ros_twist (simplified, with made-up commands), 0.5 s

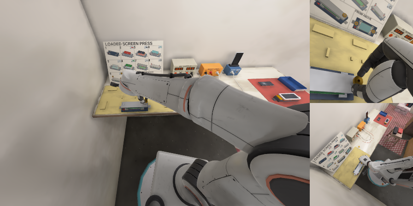R 438 314 74, 0 0 -100, 99 -15 0, 9, tips 22 45 176, 22 88 178, 10 64 89, -15 61 79, -31 59 72. Base. Camera 15 171 588, 62 12 -78, 18 -98 0

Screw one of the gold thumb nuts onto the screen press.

twist: {linear: {x: 0.000, y: 0.000, z: 0.000}, angular: {x: 0.00, y: 0.00, z: 0.00}}
gripper: {position: 0.000}
thumb: {thumb_x: 0.000, thumb_y: 0.000, thumb_z: 0.000}
index: {index_x: 0.000, index_y: 0.000, index_z: 0.000}
middle: {middle_x: 0.000, middle_y: 0.000, middle_z: 0.000}
ring: {ring_x: 0.000, ring_y: 0.000, ring_z: 0.000}
little: {little_x: 0.000, little_y: 0.000, little_z: 0.000}
cmd_vel: {linear: {x: 0.000, y: 0.000}, angular: {z: 0.000}}
